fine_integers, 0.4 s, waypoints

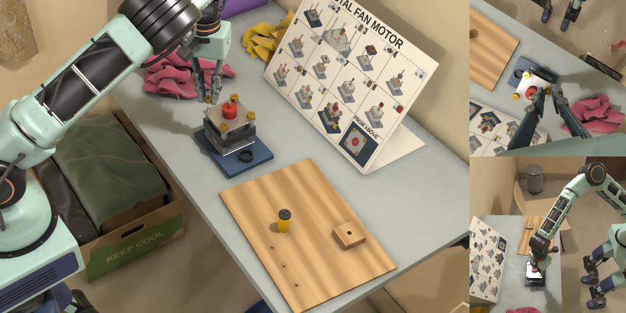R 533 139 155, 0 0 -100, -64 77 0, 17. Base. Camera -60 -761 1092, 41 55 -73, 80 -59 0
53289,13926,15530,-10697,29510,-51,1726,0,0,0

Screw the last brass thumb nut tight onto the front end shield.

53457,14684,14032,-10635,29464,-15,10,-65,59,3
